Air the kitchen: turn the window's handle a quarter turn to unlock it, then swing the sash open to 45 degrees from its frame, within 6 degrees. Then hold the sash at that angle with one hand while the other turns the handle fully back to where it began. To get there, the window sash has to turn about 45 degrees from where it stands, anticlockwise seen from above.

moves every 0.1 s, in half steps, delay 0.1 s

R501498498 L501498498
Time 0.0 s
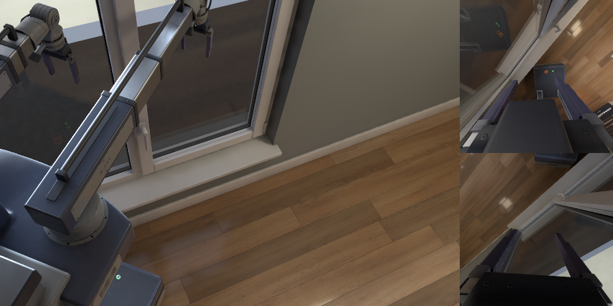C556 R491781538500600500406500534080e483718514 L387781500500600500594500466080e379718477

R495498491501506503500 L502498494
R486498482504516506500 L506498490500502500500
R470496467510532513500 L514498482500506500500
R456494455518548520500 L521498474500508500500
R443488449519558527500 L523498468500508500500
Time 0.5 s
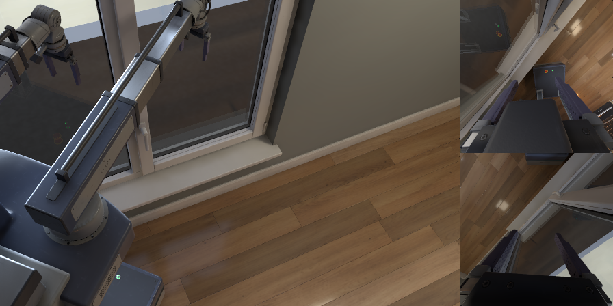C556 R485780532491599509418487555080e482718505 L390781497500600500593500462080e381718474

R439484452520560531500 L524498466500508500500
R439478459519558533500 L521498469500508500500
R439474465518556537500 L520498471500508500500
R440470468517556539500 L517498472501508498500
R443464471514556542500 L517498474501508498500
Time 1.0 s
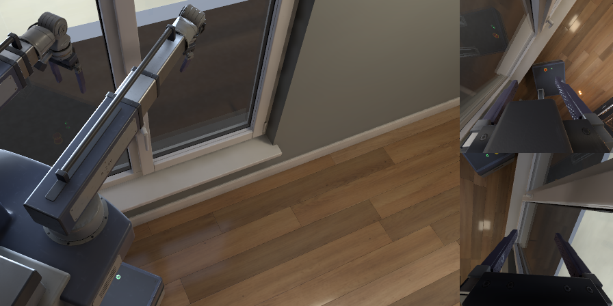C556 R472776523474592530455461581080e478718481 L395781490500600500590500457080e384718468

R445460472513554544500 L514498475500506500500
R447454475512552546500 L514498475500506500500
R449450476511550547500 L513498477500506500500
R453448477509548549500 L511498478500506500500
R458444477508548550500 L510498480500506500500
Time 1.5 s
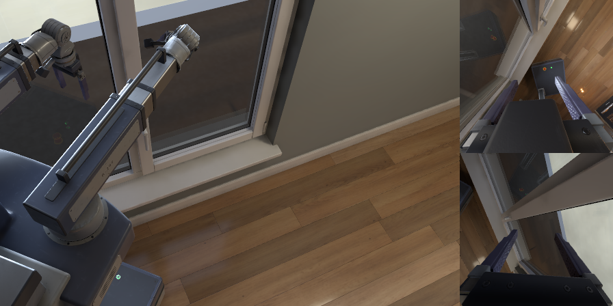C556 R459765516459575552511447584080e474718461 L399781485500600500588500452080e387718462

R461440478507546552500 L509498482
R464438477507544554500 L508498484500504500500
R469436479506542556500 L508498484498504499500
R474434479506540556500 L508498486498504499500
R478432479505538558500 L507498488500504500500
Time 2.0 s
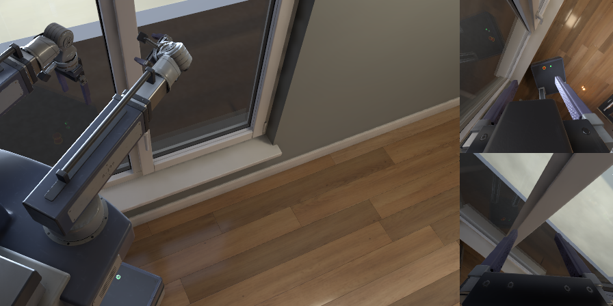C556 R451751511454552572562462568080e469718444 L401781481500600500586500449080e388718459

R482432480504536560500 L506498490
R488430482504534562500 L506498491500502500500
R492440486505528553500
R497452490503520542500
R500472496501510524500 L501498498500502500500
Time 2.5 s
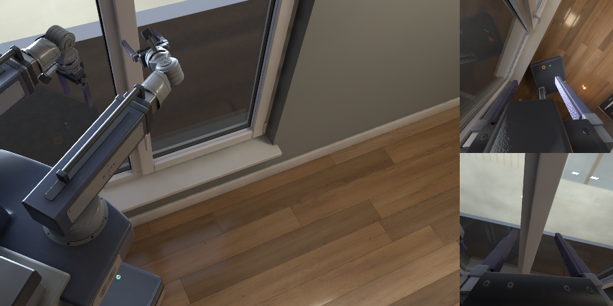C556 R449736507455529585588496548080e465718432 L402781479500600500585500448080e389718458

R501486498502504512500
hold
hold
R499498502500500500500
R499500502
R500502500 L500502500
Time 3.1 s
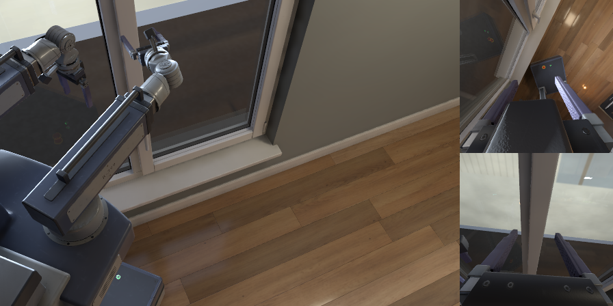C556 R449735507456526586589500546080e465718431 L402781479500600500585500447080e389718458

R500508500e500510500 L500508500e499510502
R498516499e500518500 L500516500e499518502
R498524499e498526499 L500524500e499526502
R500532500e500534500 L499532502e499534502
R500540500e500540500 L499540502e499540502
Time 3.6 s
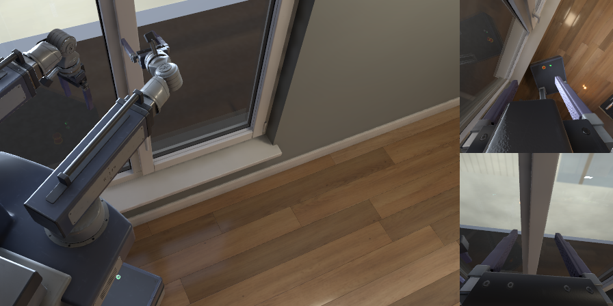C556 R449740507456526586589500546080e465723431 L402786479500600500585500447080e389723458

R500546500e500546500 L500546500e500546500
R500552500e500548500 L500552500e500548500
R500556500e499550502 L500556500e500550500
R500560500e499550502 L500560500e500550500
R500558500e499550502 L500560500e500550500
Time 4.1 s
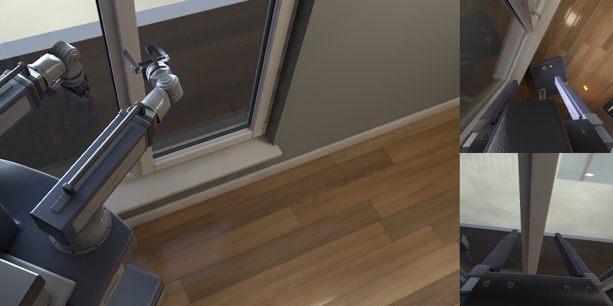C556 R449753507456528585589500546080e465735431 L402799479500600500585500447080e389735458

R500556500e499548502 L498560499e500548500
R498554499e500550500 L498562499e500550500
R498552499e498550499 L500560500e500550500
R500554500e500550500 L500562500e500550500
R500554500e499550502 L500562500e500550500
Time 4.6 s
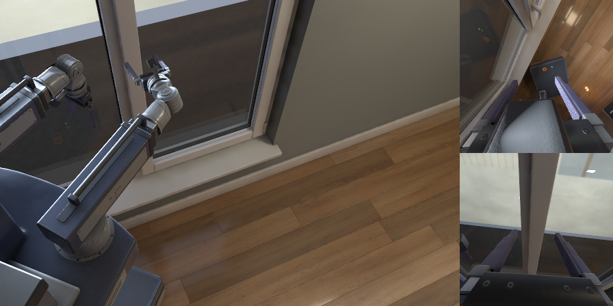C556 R449766507456528585589500546080e465747431 L402811479500600500585500447080e389747458

R500554500e499548502 L500562500e500548500
R500554500e500550500 L500562500e500550500
R500554500e499550502 L500562500e500550500
R500552500e500548500 L500560500e500548500
R500552500e500548500 L500560500e500548500
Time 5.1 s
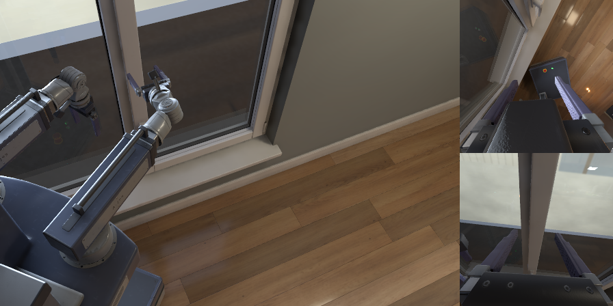C556 R449777507456528585589500546080e465760431 L402822479500600500585500447080e389760458

R500552500e500550500 L500562500e500550500
R500554500e499550502 L500562500e500550500
R500556500e499550502 L500564500e500550500
R500552500e500550500 L500560500e500550500
R497552501e500550500 L498560499e500550500
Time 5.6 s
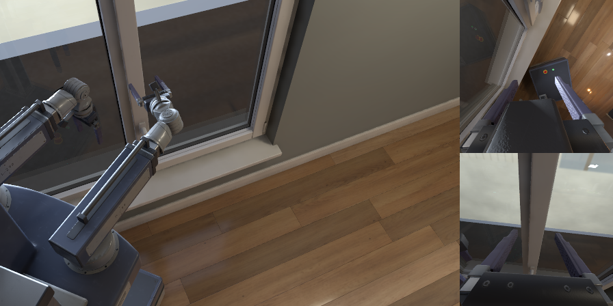C556 R449791507456528585589500546080e465772431 L402836479500600500585500447080e389772458

R498552499e500550500 L498560499e500550500
R500554500e500550500 L500560500e499550502
R500552500e500548500 L500560500e499548502
R500552500e500550500 L500560500e499550502
R500554500e500550500 L500562500e500550500
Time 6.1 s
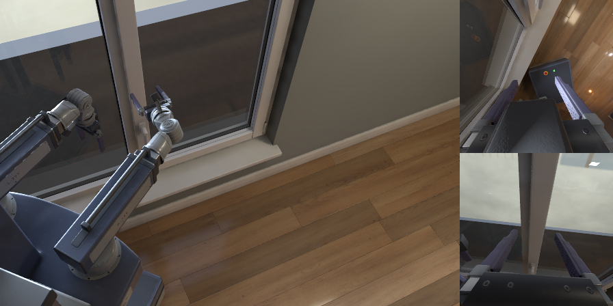C556 R449802507456528585589500546080e465785431 L402847479500600500585500447080e389785458

R500554500e500548500 L500560500e499548502
R500554500e500550500 L500562500e499550502
R500554500e500550500 L500562500e499550502
R500552500e500548500 L500560500e499548502
R500552500e500550500 L500560500e499550502
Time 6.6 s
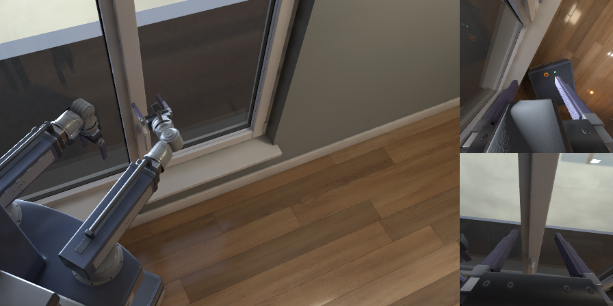C556 R449815507456528585589500546080e465797431 L402860479500600500585500447080e389797458

R500552500e500550500 L500560500e500550500
R500554500e500550500 L500560500e499550502
R500554500e500550500 L500560500e499550502
R498550499e500550500 L500558500e499550502
R498544499e498550499 L500552500e499550502
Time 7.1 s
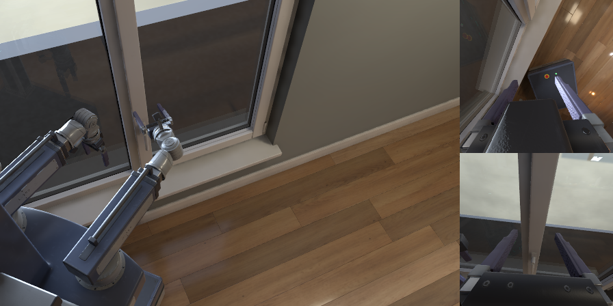C556 R449828507456527585589500546080e465810431 L402874479500600500585500447080e389810458

R500538500e501546498 L500544500e499546502
R500530500e500536500 L500534500e499536502
R500520500e500524500 L500522500e499524502
R500512500e500514500 L500512500e499514502
R499506502
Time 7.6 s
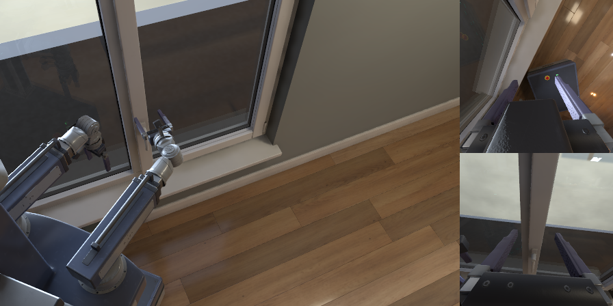C556 R449834507456526586589500546080e465818431 L402880479500600500585500447080e389818458

hold
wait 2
R500500500 L498500499
R500506500e501508498 L498506499e499508502
R500516500e501516498 L499516502e499516502
R500526500e501528498 L499526502e499528502
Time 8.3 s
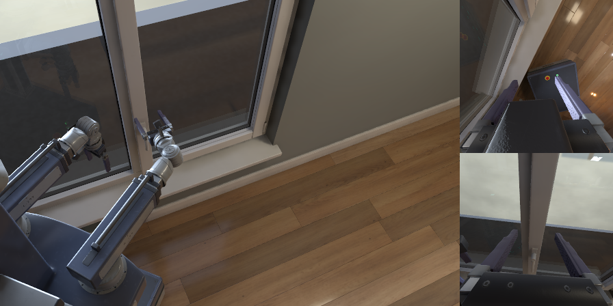C556 R449835507456526586589500546080e465819431 L402881479500600500585500447080e389819458

R500534500e499536497 L500536500e500536500
R500544500e498544499 L500544500e500544500
R500552500e498548499 L500552500e500548500
R500560500e497550501 L500560500e500550500
R498560499e497550501 L500562500e500550500
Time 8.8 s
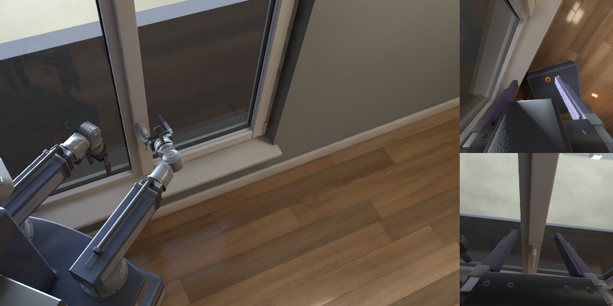C556 R449845507456527586589500546080e465830431 L402891479500600500585500447080e389830458

R498558499e498548499 L500562500e500548500
R500554500e500550500 L500560500e500550500
R500554500e500550500 L500562500e500550500
R500554500e500550500 L500562500e500550500
R500554500e500550500 L500562500e500550500
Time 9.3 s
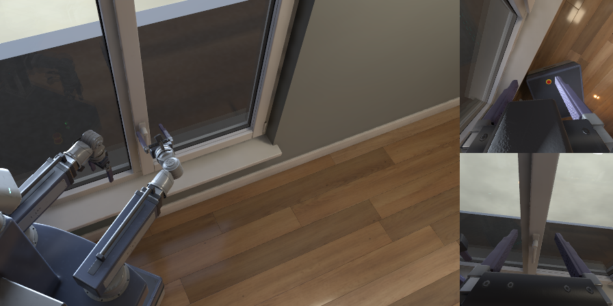C556 R449859507456528585589500546080e465842431 L402904479500600500585500447080e389842458

R500554500e500550500 L500562500e500550500
R500554500e500550500 L500562500e500550500
R500554500e500550500 L500562500e500550500
R500552500e500550500 L500562500e500550500
R500552500e500550500 L500562500e500550500
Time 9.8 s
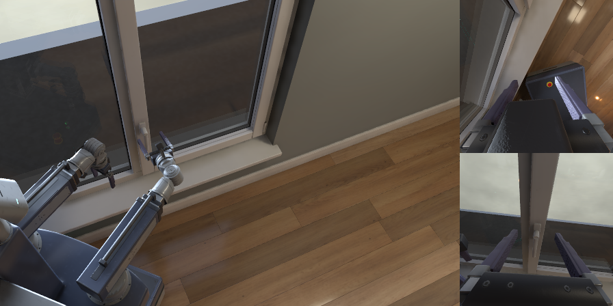C556 R449871507456528585589500546080e465855432 L402916479500600500585500447080e389855458

R500552500e500550500 L500560500e500550500
R500554500e500550500 L500562500e500550500
R500554500e500550500 L500562500e500550500
R500554500e500550500 L500562500e500550500
R500552500e500548500 L500562500e500548500
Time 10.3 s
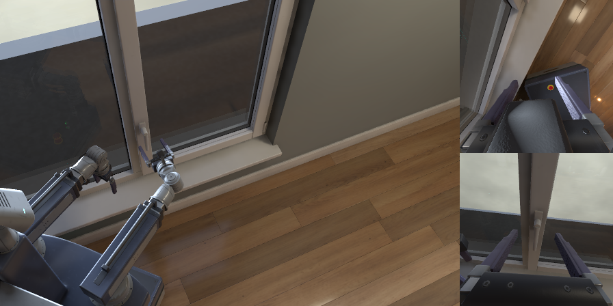C556 R449884507456528585589500546080e465867432 L402929479500600500585500447080e389867458

R500552500e500548500 L500560500e500548500
R500554500e498550499 L498562499e498550499
R500554500e498550499 L498562499e498550499
R498552499e498550499 L500560500e500550500
R498548499e498550499 L500556500e500550500
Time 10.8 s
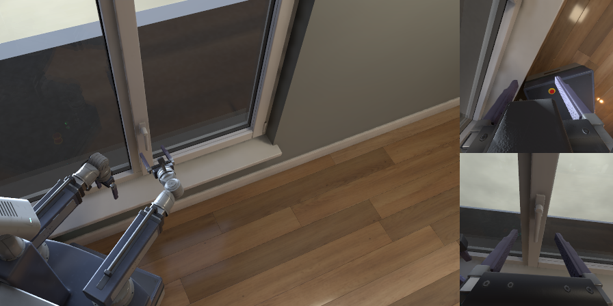C556 R449896507456528585589500546080e465880431 L402941479500600500585500447080e389880458

R500540500e501548498 L500548500e500548500
R500530500e501536498 L500536500e500536500
R500518500e500522500 L500520500e499522502
L500506500
hold
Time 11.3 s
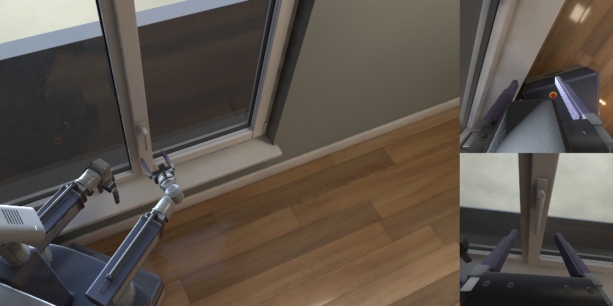C556 R449904507456526586589500546080e465887431 L402950479500600500585500447080e389887458

hold
R495506513498500499490
R487514527493502497475
R481532544486504492500
R478546550478506489461
R479550554477506489500
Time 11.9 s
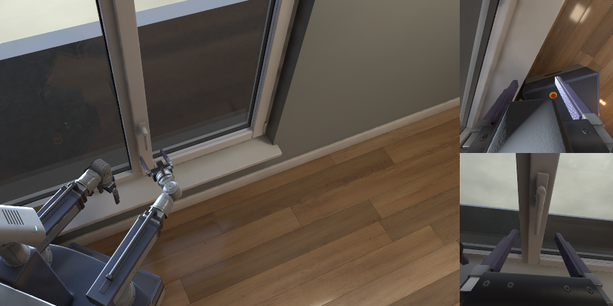C556 R446908513458533585590500545074e461888438 L402950479500600500585500447080e389888458

R478542551480504490467
R478526550488502493500
R480512546493502497500
R483502536
R488500525
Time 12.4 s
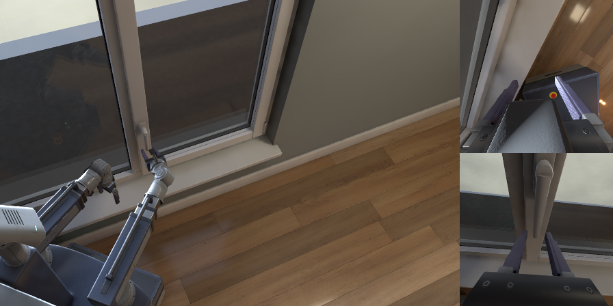C556 R440916525463545581591500542036e456888451 L402950479500600500585500447080e389888458

hold
R499498504
hold
R500498500500500500464
hold
hold
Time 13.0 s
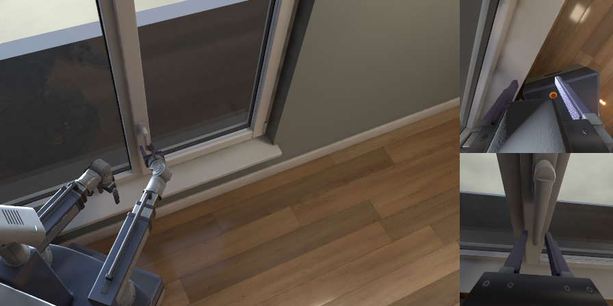C556 R440916527463545581591500542036e456888452 L402950479500600500585500447080e389888458

hold
hold
hold
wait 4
R506498502502500494500
R509498504504498489500
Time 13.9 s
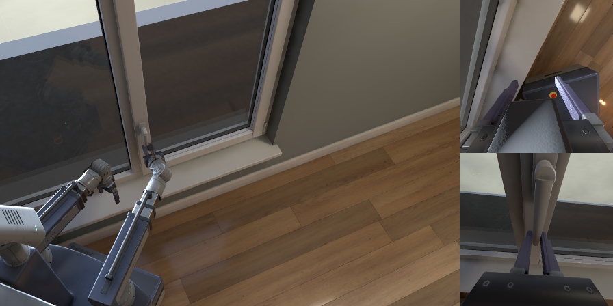C556 R440916527463545581591500542016e456888452 L402950479500600500585500447080e389888458

R519496507511498478500
R527496513514498469500
R538494517518498460500
R544492519519500456500
R546488520520500454500
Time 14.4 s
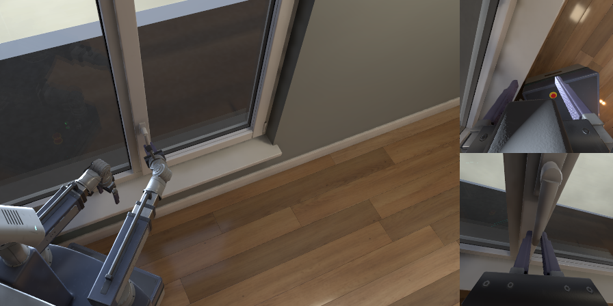C556 R443916529468544584587480544017e456888452 L402950479500600500585500447080e389888458

R546486520520500454500
R546482520521502452500
R544478519520502454500
R544476519520502454500
R542472519520502454500
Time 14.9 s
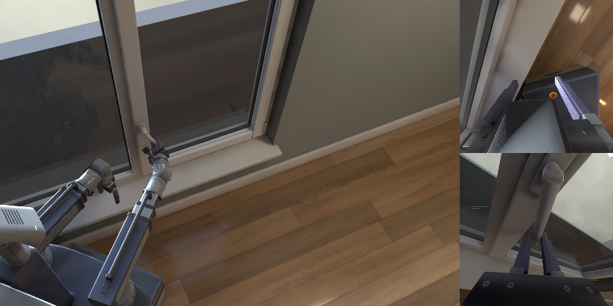C556 R451913532481540590576448540017e456888452 L402950479500600500585500447080e389888458

R541470516520504454500
R539468515519504456500
R537464515519504456500
R535462514519504456500
R532460512519504456500
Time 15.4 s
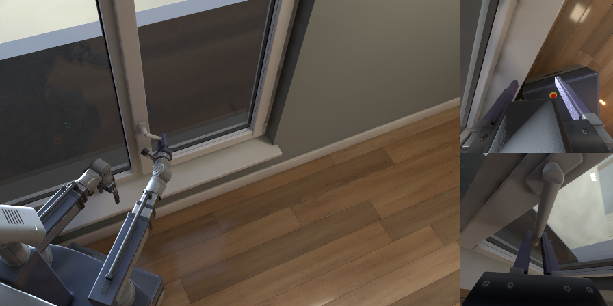C556 R458907536492531595555422530017e455888452 L402950479500600500585500447080e389888458

R530458512519504456500
R528456511519504456500
R524454510519504456500
R522450509521504457500
R519446507522504459500
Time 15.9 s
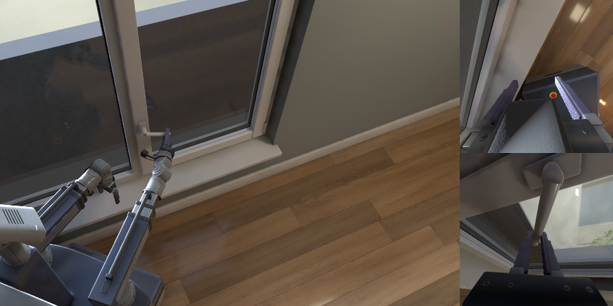C556 R462899538500518598528406517017e455888452 L402950479500600500585500447080e389888458

R516446504522504461500
R514448503520504465500
R508448501518504471500
R507456498513502477500 L501496498
R507468492508500486500 L509496499499504497500
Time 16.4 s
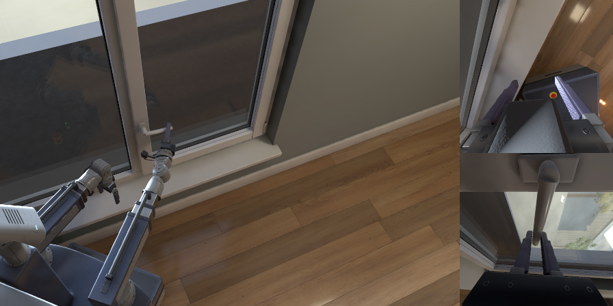C556 R465891539504505600506400504016e455888452 L402950479500600500585500447080e389888458

R512478481505496493500 L522496500500508494500
R521484463503492497500 L541496499500516489500
R530486445502488501500 L556496499500524485500
R542488431502486501500 L570494497499530480500
R550488421500484500500 L577492496500532478500
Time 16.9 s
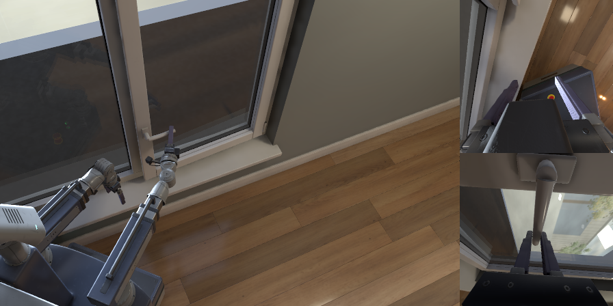C556 R470890530495503600503400503016e463887444 L413950479509600498575492435080e393887459

R559488416500484500500 L582492494501532477500
R563488415500484500500 L584490494501532477500
R570490416502482501500 L585488492501534477500
R573490417500482500500 L584486490503534475500
R580490417500480500500 L582484487503532475500
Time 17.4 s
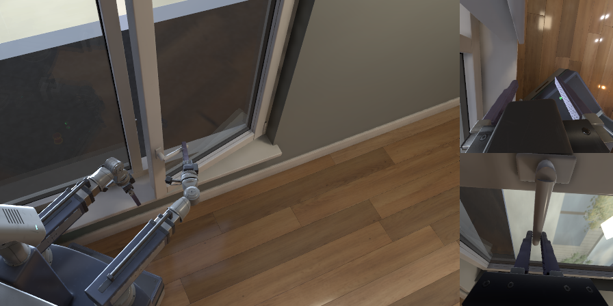C556 R487890508476504597502400504016e483887429 L435947478528596494549480415080e401887462

R583490421500480500500 L581482487503530475500
R586490424502480501500 L581482487503530475500
R586490429502482501500 L579480486504530474500
R588490434502480501500 L579478484504528474500
R591490437500480500500 L580476482506528474500
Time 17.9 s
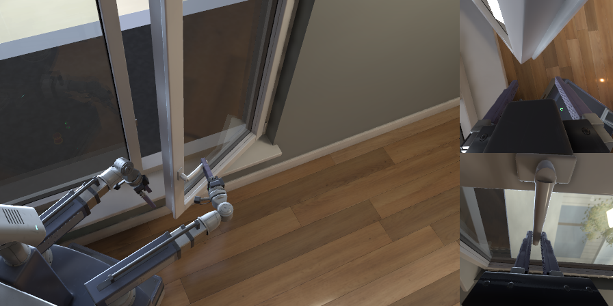C556 R506890492459503591502400504016e511887420 L453943475543590489525476406080e410887463

R596490441500480500500 L581474480507528472500
R599490445500480500500 L581472480507528472500
R600490449500480500500 L582468478507528471500
R600490453500482500500 L582466477507526471500
R595490460500482500500 L581464474508526469500
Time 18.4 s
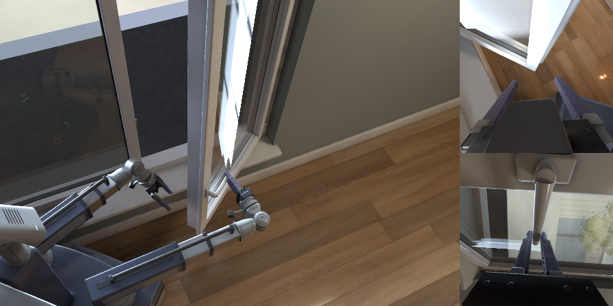C556 R533890477441504580501400505016e544887417 L476936470560578481494481402080e419887464

R588490468500484500500 L583462475508526469500
R557490480 L583460475511526468500
R523490492500498500500 L580458471511524468500
L573460473510520469500
L563462476507518472500
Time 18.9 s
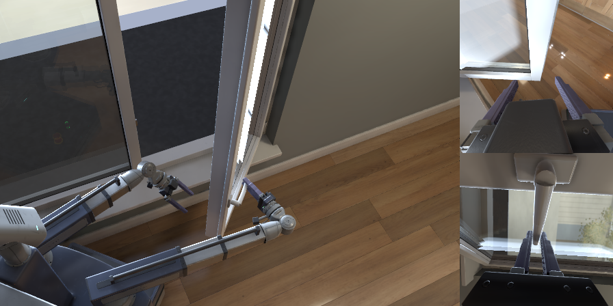C556 R544890474436503577501400505016e560887416 L494928464571565475473493404080e430887463

L549468480506514479500
L533476487505510483500
L516486491
hold
L498496499
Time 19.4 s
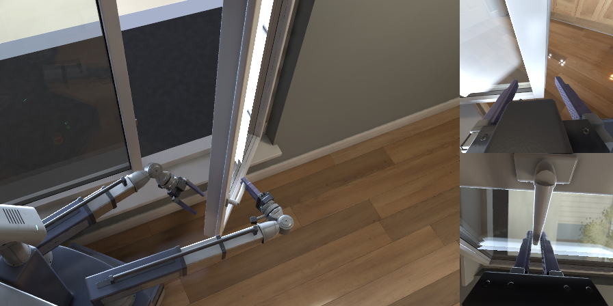C556 R543890474437503577501400505016e559887416 L502924461576559472465500406080e434887463

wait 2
L508498497
L517498494499500497495
R498492499 L530498490
L535498488499500497493
L536498486
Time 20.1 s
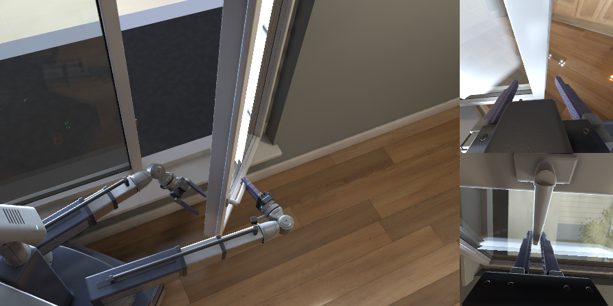C556 R543890474436504577501400505016e559887416 L506924460576558472465499406080e439887462

L531498486501500498494
R498494499 L521498489
L514496492
L505496498499500497500
hold
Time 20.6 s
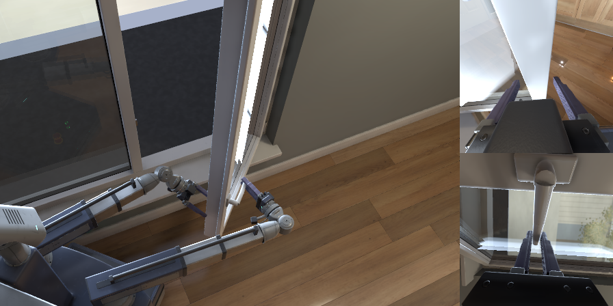C556 R543890474436504577501400505016e559887416 L512924458576558472465500406073e444887461

hold
L498498499501500498460
L498498499501500498460
L498498499500500500460
hold
L497498501498500499460
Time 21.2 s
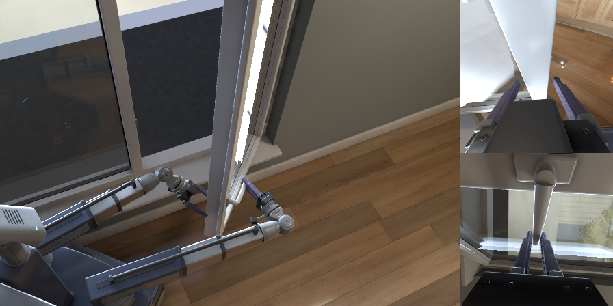C556 R543890474436504577501400505016e559887416 L512924458576558472465500406059e444887461

L498498499501500498460
L498498499501500498460
L499498502501498498490
L499498502501498498490
L499498502501500498490
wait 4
R498498499492498503500
R498504499486500509500
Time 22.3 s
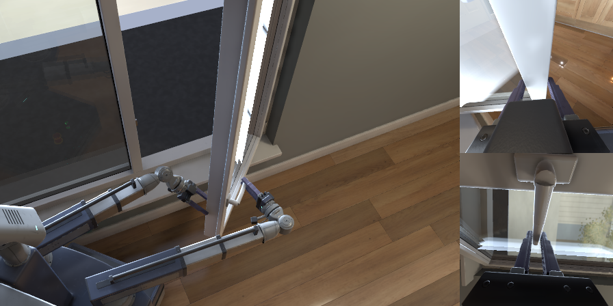C556 R543890474436503577501400506016e559887417 L512924458576558472465500406047e444887461

R499516497474500516500
R498528495462502520500
R498540493454504523500
R497546490450506523500 L499498502499498497500
R496548488451508521500
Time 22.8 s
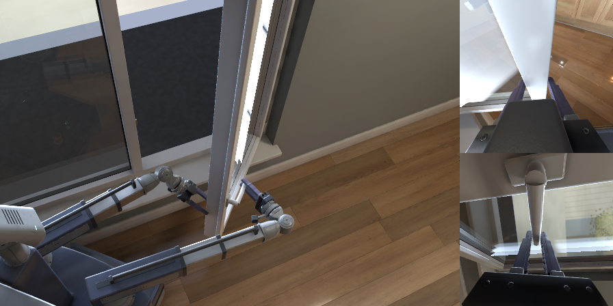C556 R542894473436510576515404525018e559887417 L512924458576558472465500406047e444887461

R496550483449510521500
R495548479451512521500
R494546476451514521500
R494544472453514522500
R493542469453514522500
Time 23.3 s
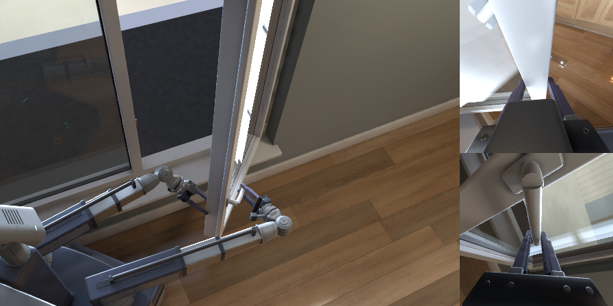C556 R541902471438524575532421552019e557887415 L512924458576558472465500406047e444887461

R492540467453516522500
R491538462454516523500
R492534460454518523500
R490532460456518524500
R489530457456518525500
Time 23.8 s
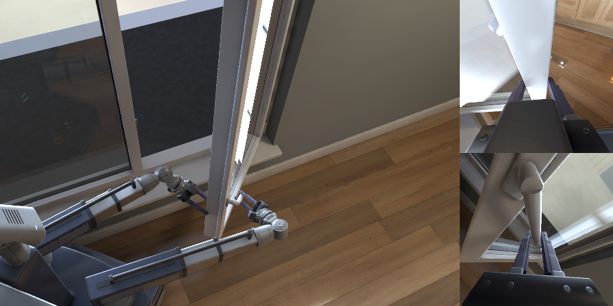C556 R540909466441534574551445566019e553887411 L512924458577558472466500406047e444887461

R488526454457518526500
R489524453459520527500
R487520450459520527500
R486518449461520528500
R484514447463520528500 L499498502500500500500
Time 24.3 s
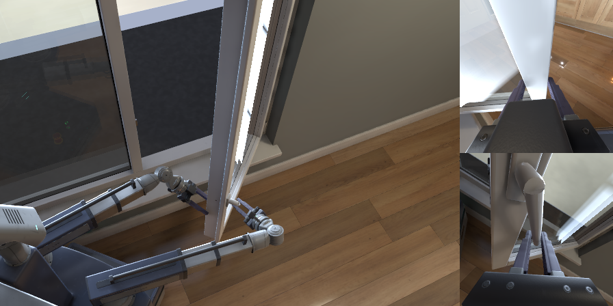C556 R538913459445541572570475567018e548887405 L512924458577558472466500406047e444887460

R484510447465520529500
R484506448470518527500
R486502454476512523500
R488500461480508518500
R488498465483504515500
